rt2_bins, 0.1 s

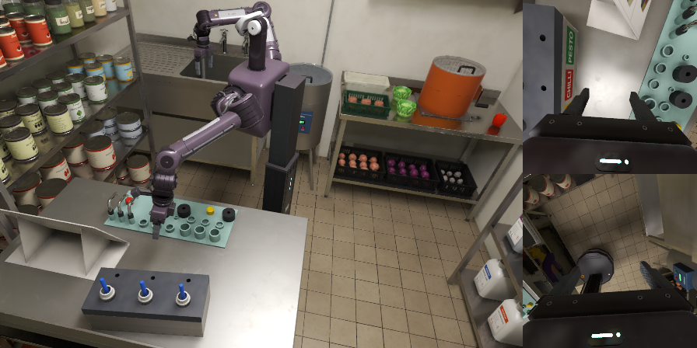R 484 -241 354, 0 0 -100, 0 -100 0, 110. L 75 685 187, 15 16 -98, 44 -89 -8, 75. Base. Camera -557 1283 1109, 31 -71 -63, -90 -44 6

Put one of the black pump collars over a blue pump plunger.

0 128 128 128 128 128 128 0 138 114 123 127 131 113 82 128 128 128
